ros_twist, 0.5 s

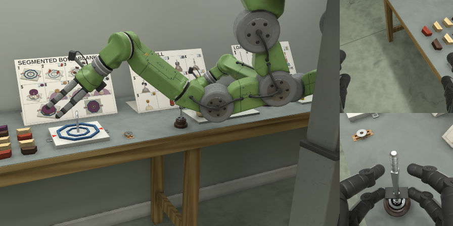R 606 70 104, 43 63 -64, 83 -56 0, 28, tips 18 -22 146, 18 22 147, -18 22 146, -18 -22 147. L 406 636 255, 43 61 -67, 82 -58 0, 126, tips 18 74 147, 18 -74 147, -18 -74 147, -18 74 147. Base. Camera -634 949 603, 78 -52 -34, -55 -83 2

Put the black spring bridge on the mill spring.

right_twist: {linear: {x: 0.001, y: -0.001, z: -0.079}, angular: {x: 0.00, y: 0.00, z: 0.00}}
right_gripper: {position: 0.028}
right_thumb: {thumb_x: 0.000, thumb_y: 0.000, thumb_z: 0.000}
right_index: {index_x: 0.000, index_y: 0.000, index_z: 0.000}
right_middle: {middle_x: 0.000, middle_y: 0.000, middle_z: 0.000}
right_ring: {ring_x: 0.000, ring_y: 0.000, ring_z: -0.002}
left_twist: {linear: {x: 0.000, y: 0.000, z: 0.000}, angular: {x: 0.00, y: 0.00, z: 0.00}}
left_gripper: {position: 0.126}
left_thumb: {thumb_x: 0.000, thumb_y: 0.000, thumb_z: 0.000}
left_index: {index_x: 0.000, index_y: 0.000, index_z: 0.000}
left_middle: {middle_x: 0.000, middle_y: 0.000, middle_z: 0.000}
left_ring: {ring_x: 0.000, ring_y: 0.000, ring_z: 0.000}
cmd_vel: {linear: {x: 0.000, y: 0.000}, angular: {z: 0.000}}
